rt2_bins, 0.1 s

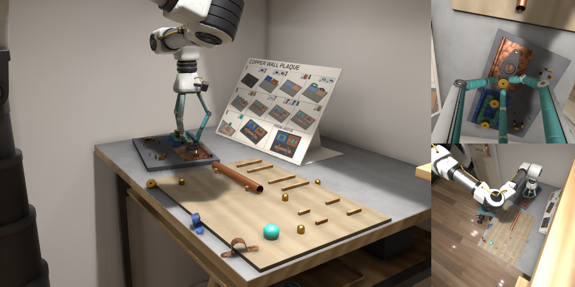R 550 -38 52, 0 0 -100, -81 59 0, 30, tips 0 -21 200, 18 11 199, -19 10 200. Base. Camera -274 -927 406, 69 66 -29, 69 -73 -1

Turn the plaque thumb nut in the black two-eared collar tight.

0 128 128 128 128 128 173 212 128 129 128 127 128 128 129 128 128 128 128 128
